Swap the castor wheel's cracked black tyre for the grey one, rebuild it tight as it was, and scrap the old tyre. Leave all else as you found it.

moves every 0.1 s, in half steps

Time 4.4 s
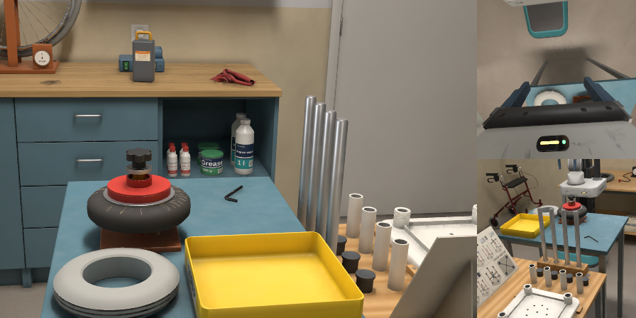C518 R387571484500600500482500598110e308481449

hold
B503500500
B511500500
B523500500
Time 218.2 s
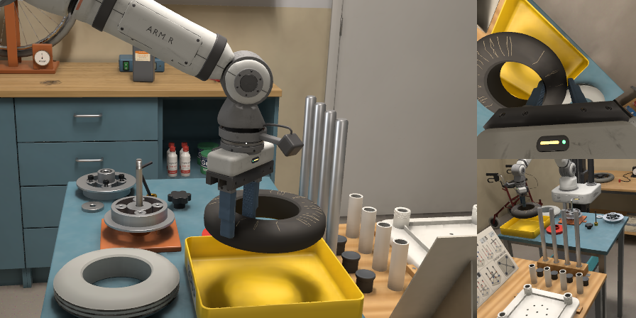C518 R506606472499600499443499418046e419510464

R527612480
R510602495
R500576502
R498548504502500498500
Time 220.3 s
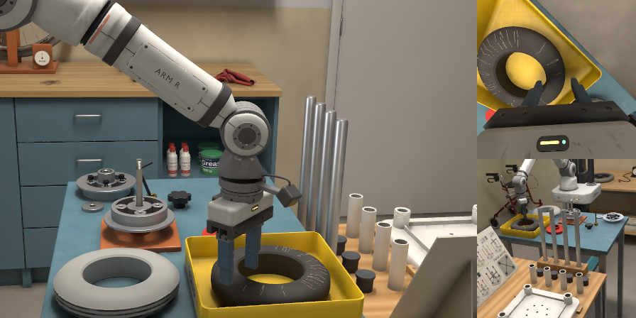C518 R504621473500600500443500418058e424515465

R406492559
R393496568
R389498570500498502500
R391500568
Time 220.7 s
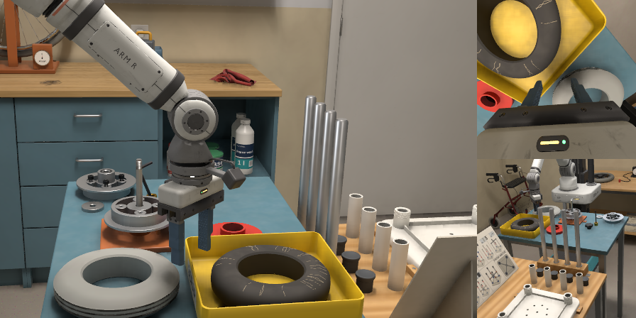C518 R483620487500600500443500418058e412504471

R408502557
R431504543
R462510525
R483514511
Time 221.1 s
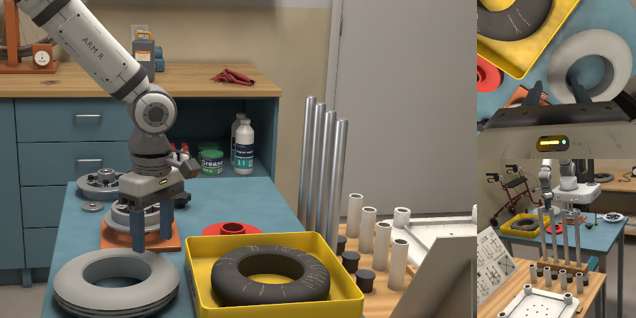C518 R468621496500600500444500417058e404499475

R494512502
hold
hold
hold
hold
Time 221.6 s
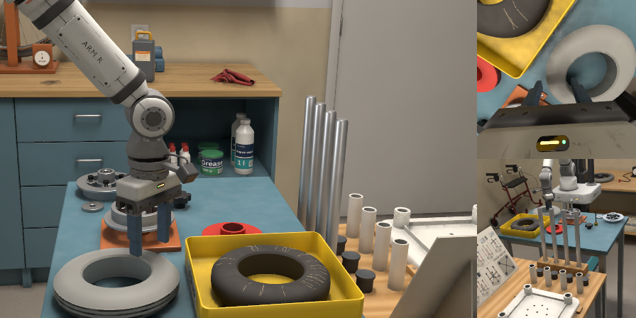C518 R468622496500600500444500417058e404499475

R500514502
R498530504
R498536504
R500532500500500498500
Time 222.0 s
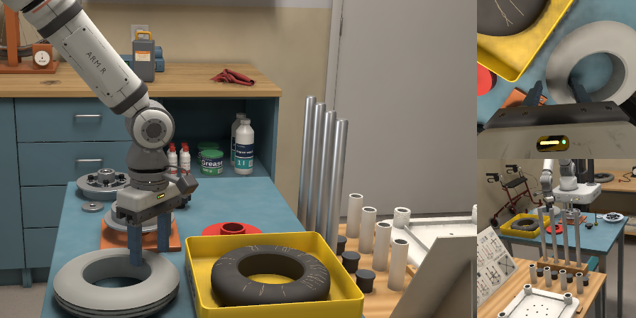C518 R467628497500600500444500417058e407501476

R500520500
R500508500500500500474
hold
hold
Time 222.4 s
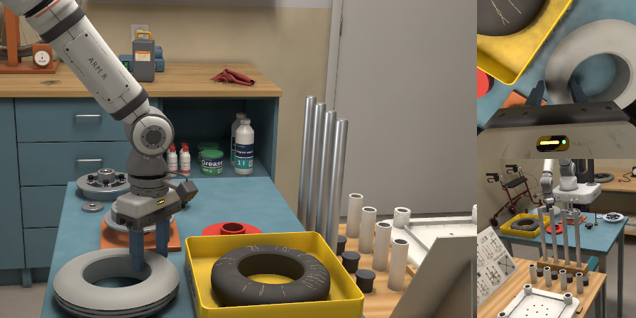C518 R467630497500600500444500417047e408502477

hold
R500498500
hold
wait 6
R498474500
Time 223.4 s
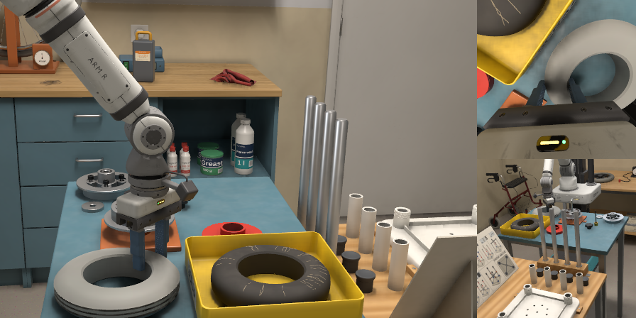C518 R468630497500600500444500417046e408502477

R498448502
R498414506
R499390514
R500380532
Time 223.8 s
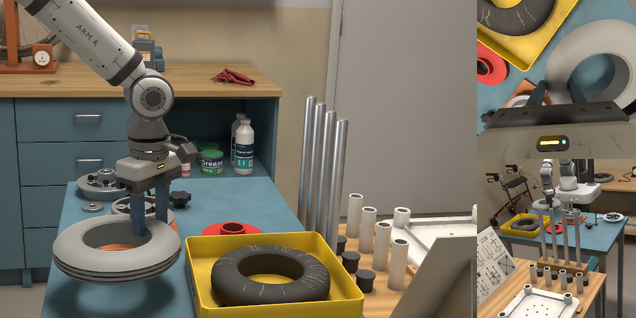C518 R468612499500600500443501418046e400496475

R498384550
R499398572
R501412590
R502430604
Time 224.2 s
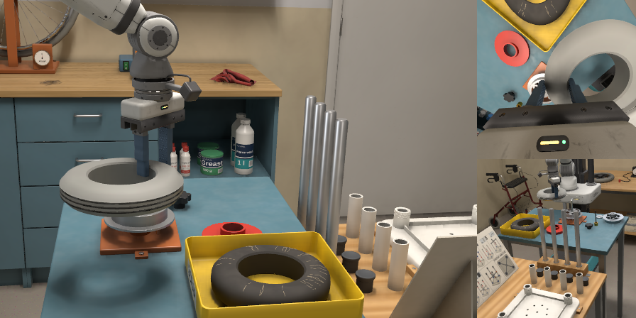C518 R468592515500600500443500418046e392493477

R500448614
R501464620
R501478622
R500488614
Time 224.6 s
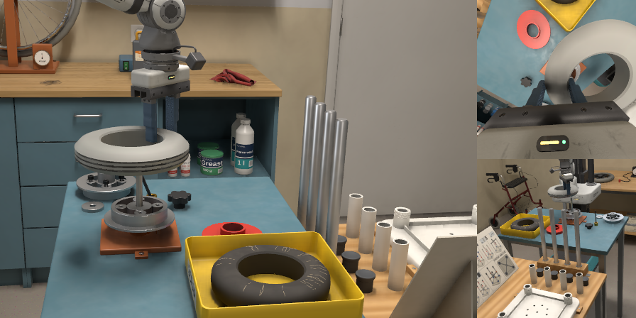C518 R468585540500600500443500418046e395497487

R501496598
R501502566
R501512538
R499532514
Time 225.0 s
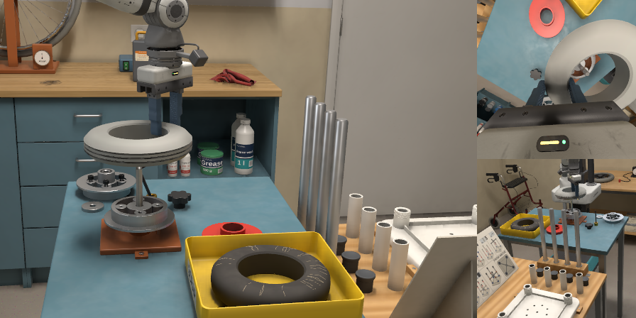C518 R469587552501600501444501417046e398503496

R498552502
R500572498
R500576498
R500566498
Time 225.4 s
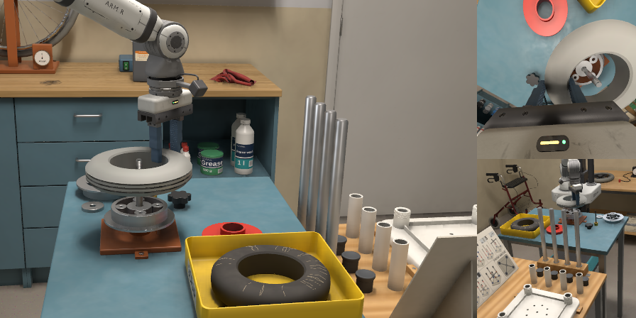C518 R469603552501600501444501417046e401506498

R498544498
R498520498
hold
hold
hold
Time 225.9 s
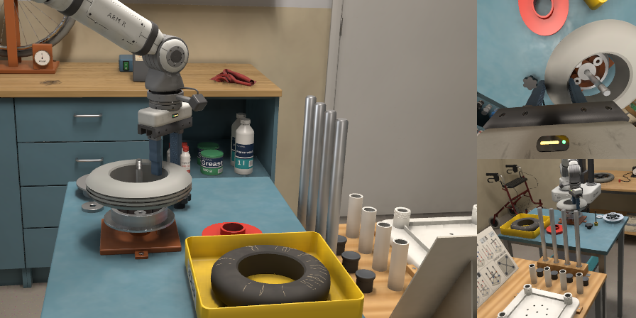C518 R468607552501600501444501417046e403508500

R500506498
R500518498
R500530498496500502500
R498534500
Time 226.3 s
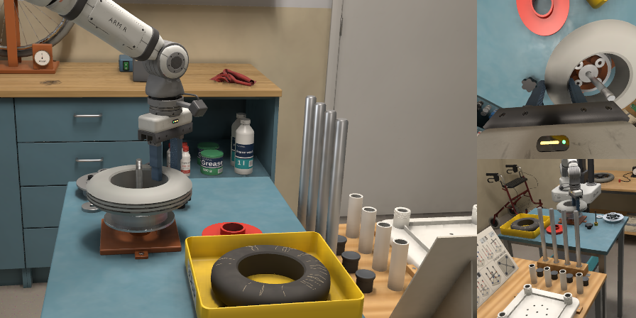C518 R469611552500600500444500417046e404509501

R498534500
R498528498
R500520498
R500516498
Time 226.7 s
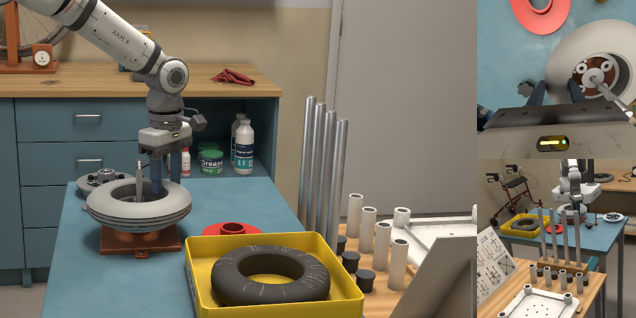C518 R469617552500600500444500417046e406512502

hold
hold
hold
hold
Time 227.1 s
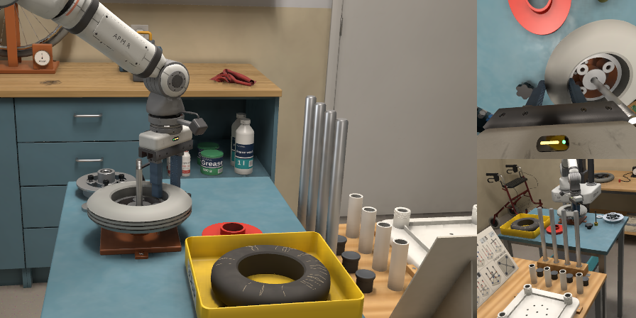C518 R469619552500600500444500417046e406512503

R498500500500500500512
hold
hold
hold
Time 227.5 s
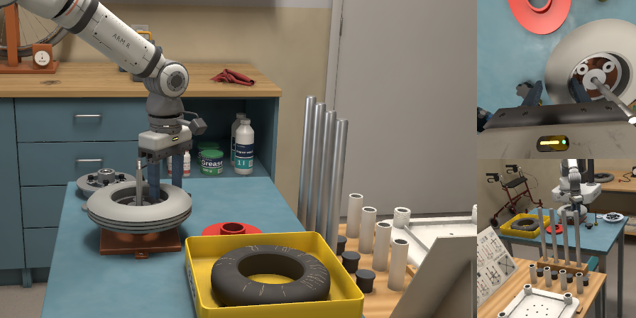C518 R468619552500600500444500417058e406512502

R500496500
R500478498
R498460500
R491452509
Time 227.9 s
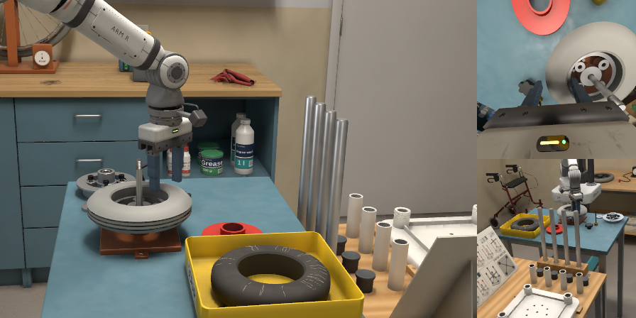C518 R468614552500600500444500417058e405511502

R480458524
R458468549500498500500
R437478571
R422488586
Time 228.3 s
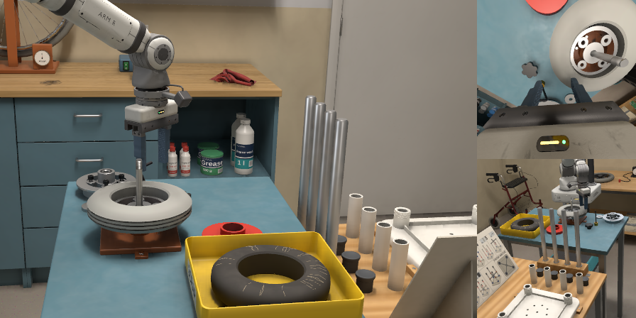C518 R459608563500600500444500417058e399508504

R419496592
R417502594
R419508594
R419518592
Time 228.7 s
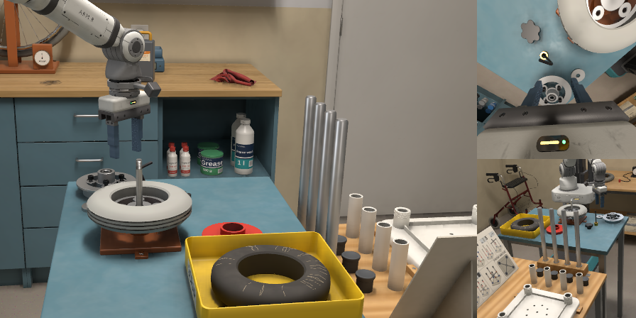C518 R444608580500600499444500417058e392510514

R422528588
R437542571
R456552551502498500500
R478548528
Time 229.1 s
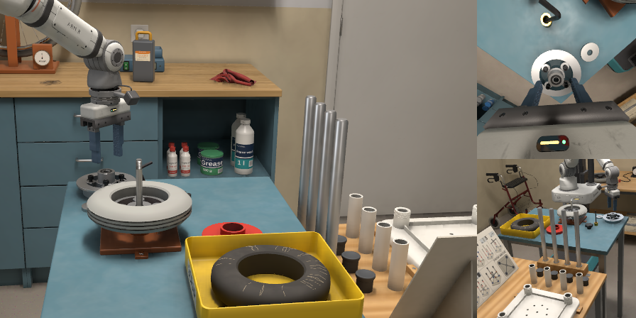C518 R430618596501600500445500417058e388517523

R491536511
R500518500
R500506498
hold
hold
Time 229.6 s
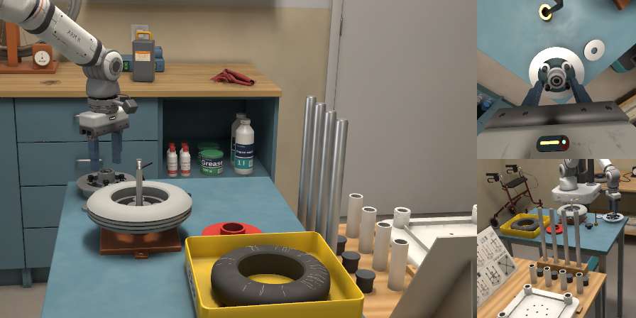C518 R429621597501600500445500416058e388519525

hold
R500514500
R498530500500500502500
R498538500
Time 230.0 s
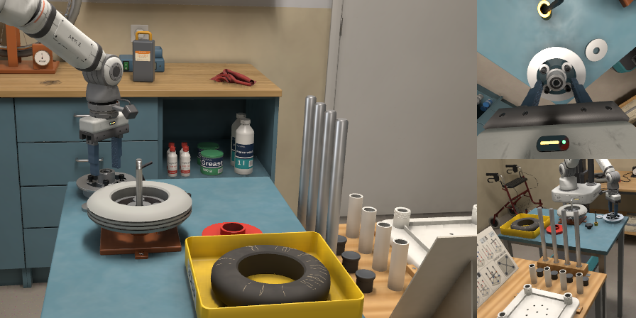C518 R429625597500600500445500416058e389520526

R500532500
R500520500
R500508500500500500468
hold
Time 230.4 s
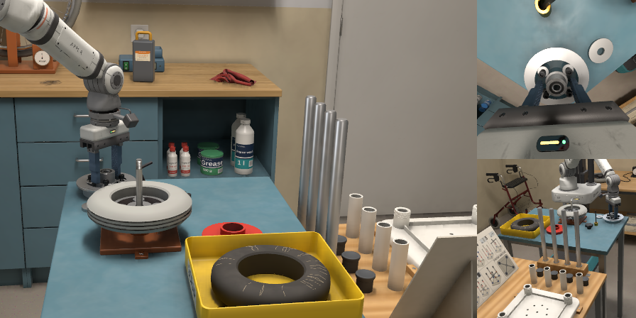C518 R429629597500600500445500416051e390522527

hold
hold
hold
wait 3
R500474500
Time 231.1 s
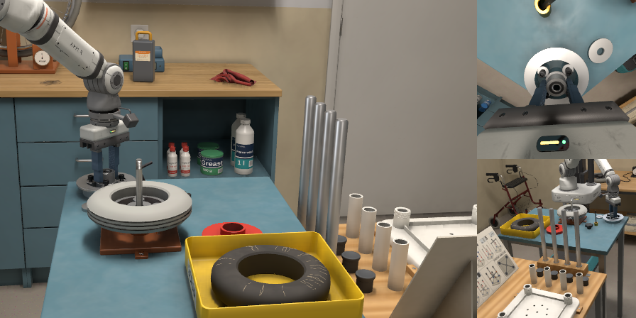C518 R429628597500600500445500416038e390522527

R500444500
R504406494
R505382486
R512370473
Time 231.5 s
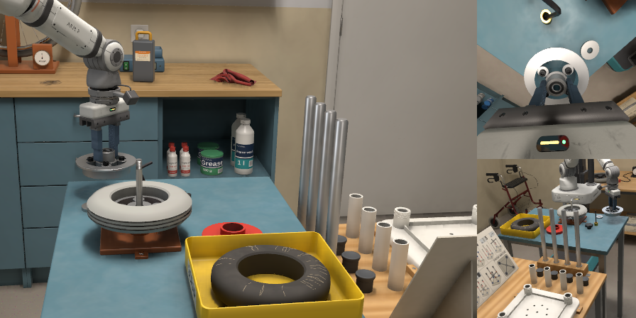C518 R430612596500600500445500416038e387515522

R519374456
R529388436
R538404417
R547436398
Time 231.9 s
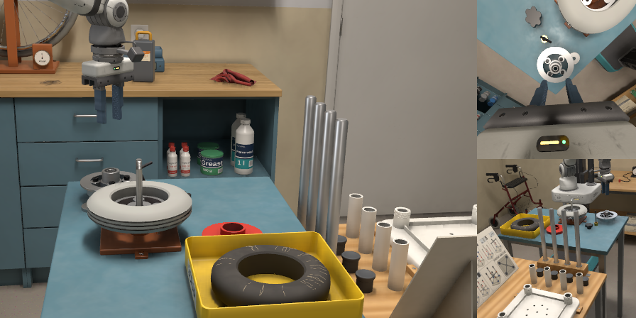C518 R435589584500600501445500416032e385504510

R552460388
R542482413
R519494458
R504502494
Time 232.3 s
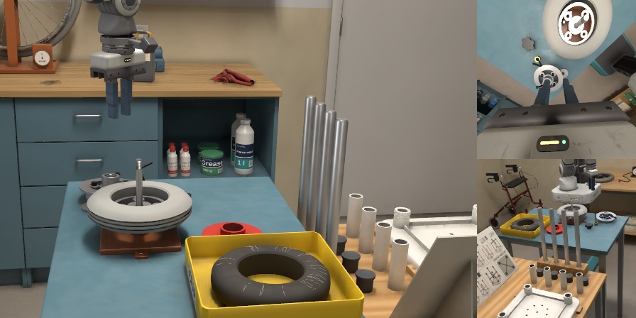C518 R443584566499600501445500416026e385498499

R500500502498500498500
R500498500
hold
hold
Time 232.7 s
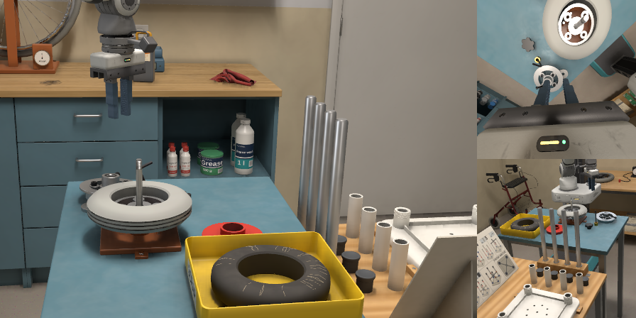C518 R443584567500600500445500416026e385498499

R498504506500522500500
R495510514502548502500
R492516525502574502500
R490520531504592502500
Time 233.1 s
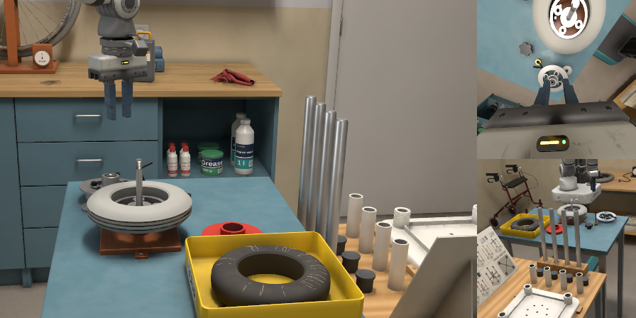C518 R442585569499600501423500437026e386499501

R488524533504602502500
R487524535504604502500
R487522537504606502500
R487522537506606502500
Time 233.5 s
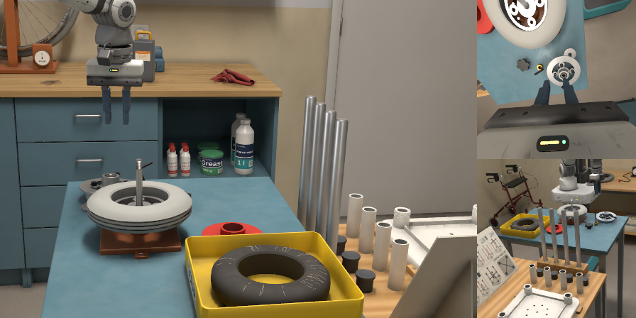C518 R440590577500600503400500505026e386501505

R489524537506606500500
R489522537504606498500
R487522539504606498500
R489522541504606498500
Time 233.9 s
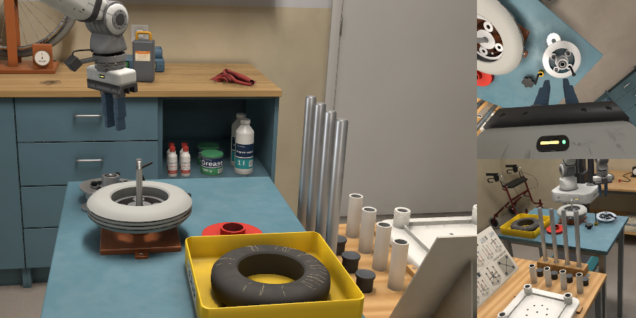C518 R437595585505600504431500572026e385504510

R491522541504606498500
R491524541502608498500
R491524539500608496500
R491524539500606496500
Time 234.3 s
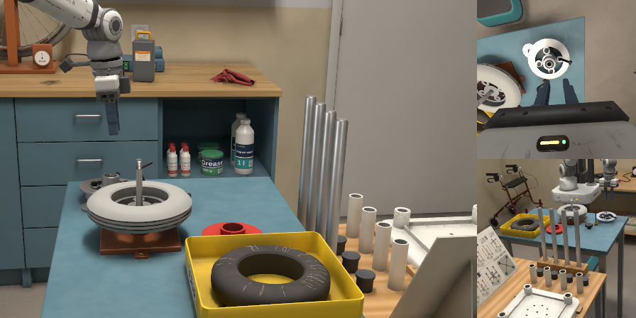C518 R436600593510600499499501600026e385510518

R493526539500606494500
R495530536498606494500
R496534532495606492500
R498540526493606492500
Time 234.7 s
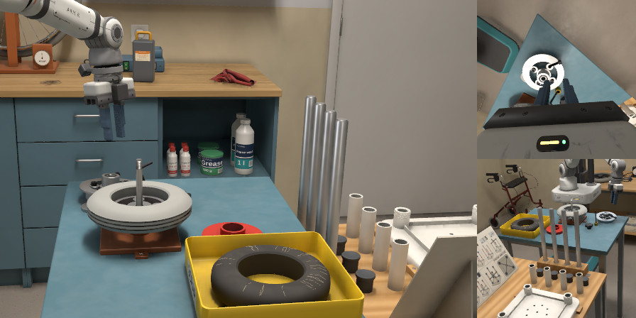C518 R434606601510599489568501573026e387521528

R497546520489606493500
R499554516485604493500
R501560510482600495500
R502562502482592497500
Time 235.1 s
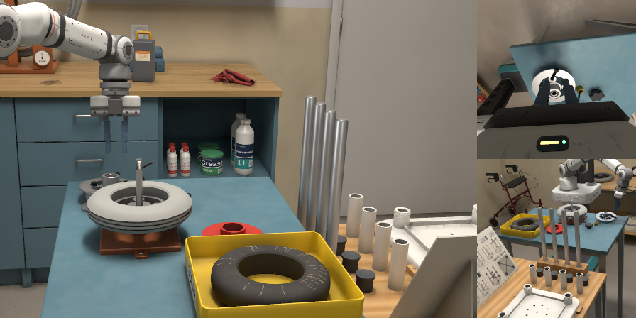C518 R434617604502597474600500508026e391541538

R502552498484572501500
R502536498488548503500
R500518500494524500500
R500506498498508500500
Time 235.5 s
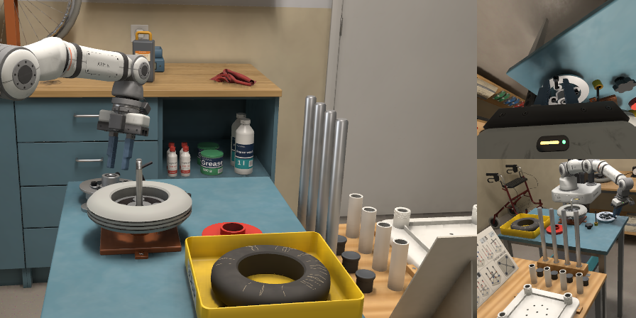C518 R435625604490594467596500471026e396557542

R498498500
R500500500500500500500
R500500500
hold
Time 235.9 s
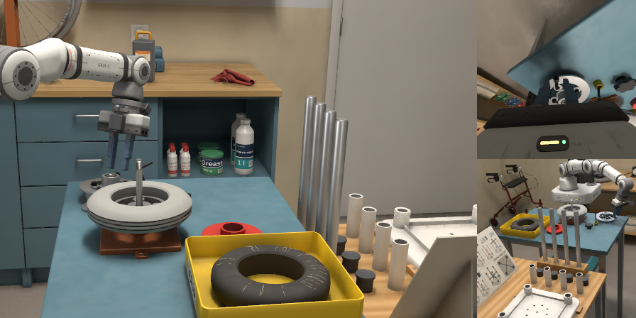C518 R435625604490594467595500470026e396558542

hold
hold
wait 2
R500510502500502500500
R502522504500504500500
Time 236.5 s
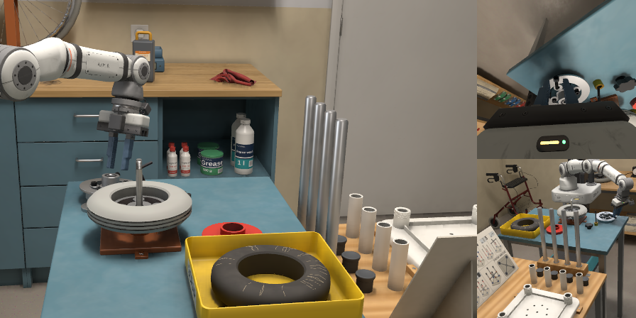C518 R435625604490594467595500470026e396558542

R502526504500504500500
R500520502
R498510500
R500504500500500500474
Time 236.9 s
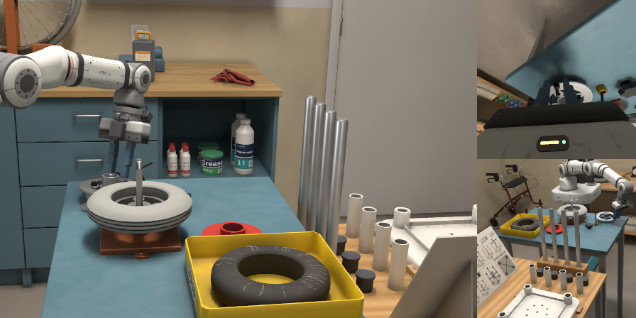C518 R435630604489594467595500468026e397561543

hold
hold
hold
hold
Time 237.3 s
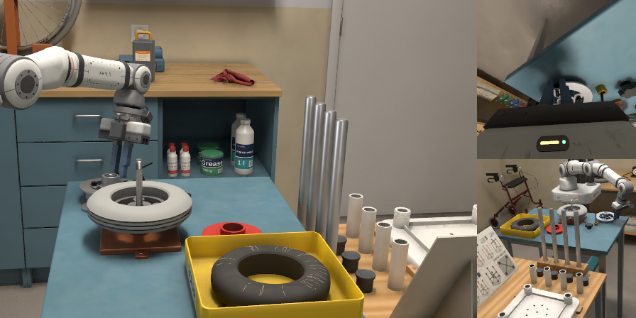C518 R435630604489594467595500468012e397562543

hold
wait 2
R498482498504496500500
R498466498508490497500
R495454492516476497500
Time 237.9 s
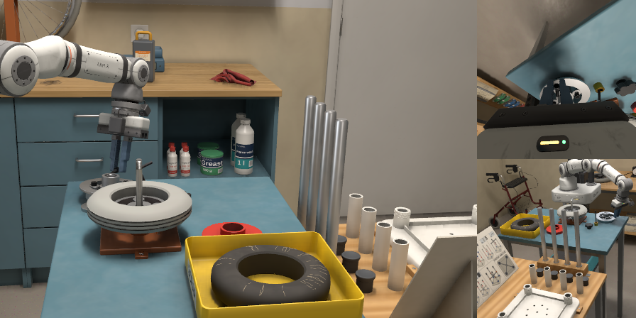C518 R435625604492595471596500473012e396555542

R493458488524462494500
R493462484528440496500
R491468485526418500500
R491478487520402503500
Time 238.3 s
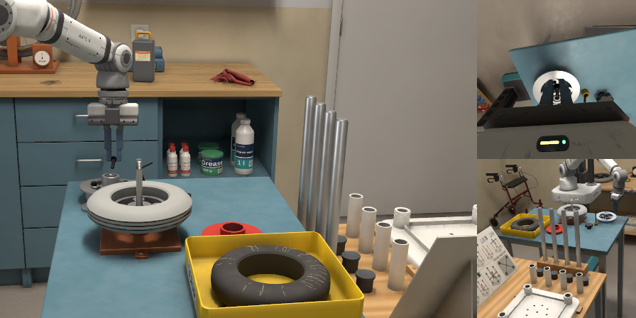C518 R433618601502599487598500520012e390530533

R493486490514396505500
R493492490508392505500
R493496492504392504500
R493498492502392504500
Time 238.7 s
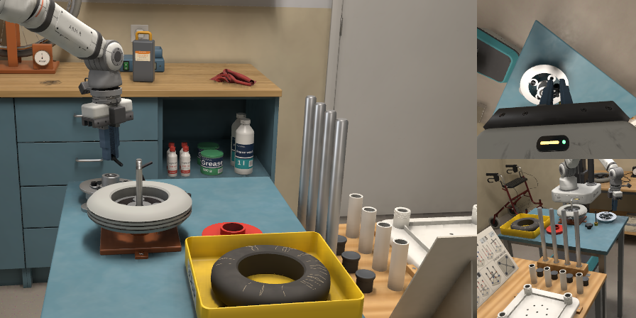C518 R432617599505600497557500582012e388521527

R493496492502392506500
R495496490503392508500
R497496490501392508500
R497496490498392506500
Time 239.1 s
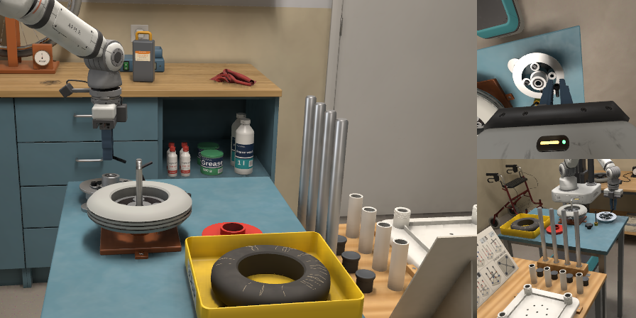C518 R431616597501600500483500599012e388518525

R497496492496392506500
R499496490496392506500
R499496490496392504500
R499498492494392502500
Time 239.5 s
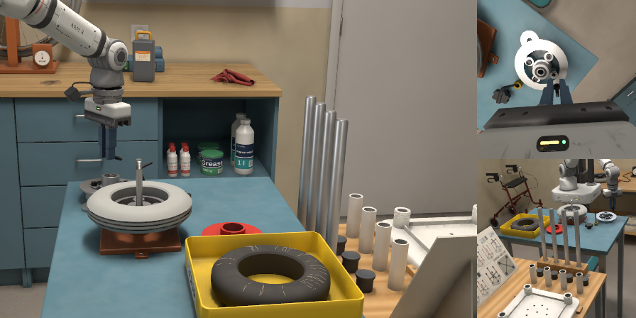C518 R430615596498600497420500559012e389518524

R500496494492392503500
R502498494492392503500
R504496494490392501500
R502496494482394497500
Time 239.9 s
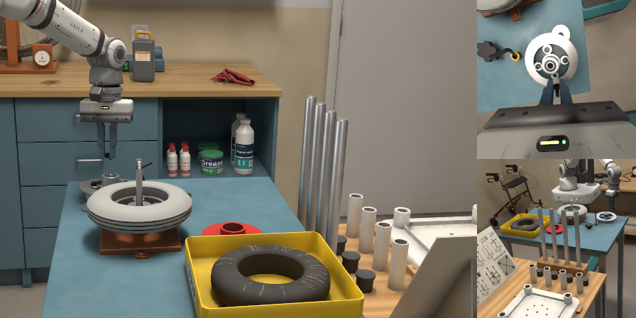C518 R431615594501599489401500487012e388520526

R502496496469400492500
R504500498457416483500
R506500500448438474500
R506500502443460468500
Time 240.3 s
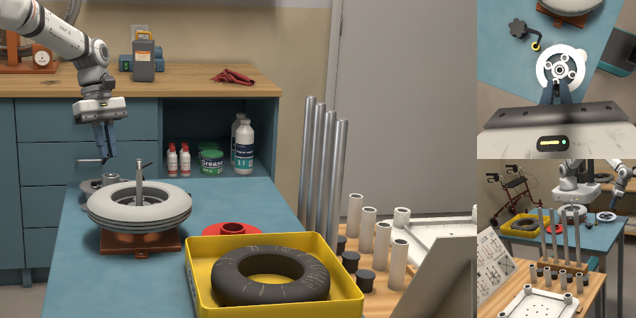C518 R432614594525590465422497437012e383526533

R506500502445476464500
R508502499445486462500
R506500500447490460500
R504504502449494458500
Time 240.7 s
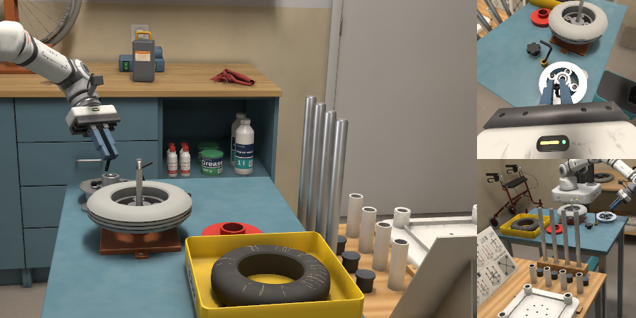C518 R433615594551561439428492431012e378544545

R504506502451496456500
R502512500461500463500
R502520498478500476500
R502518496491500489500
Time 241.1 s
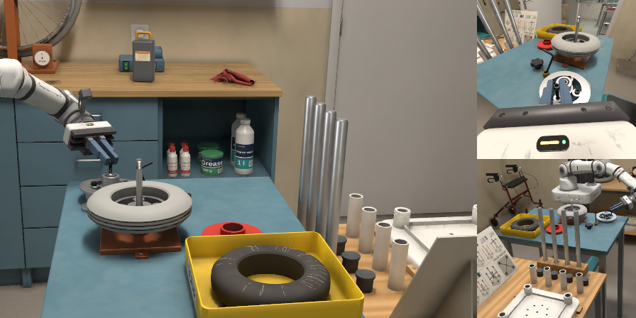C518 R434617595562533429427492432012e375564552

R500510498
hold
R500500500
hold
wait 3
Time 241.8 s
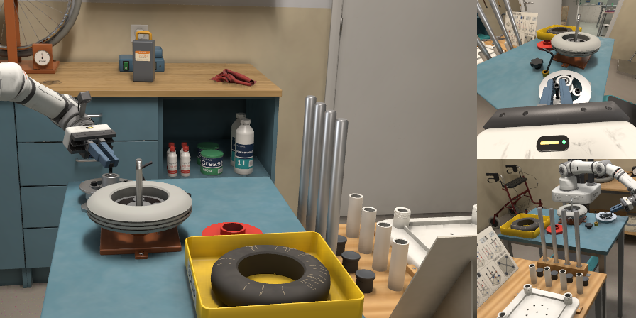C518 R434618594562533429427492432012e375565553

R500504500
R500508498
R500510498
R500510498
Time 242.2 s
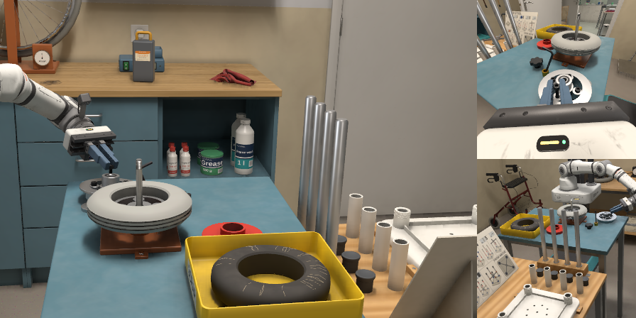C518 R434620594562533429427492432012e375566553

R500498500
hold
hold
hold
hold
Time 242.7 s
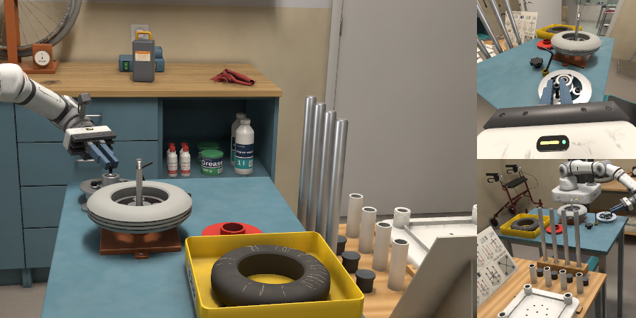C518 R434619594562533429427492432012e375566553

hold
R500498500500500502500
R502498502502500506500
R502496502503500508500
R500498502
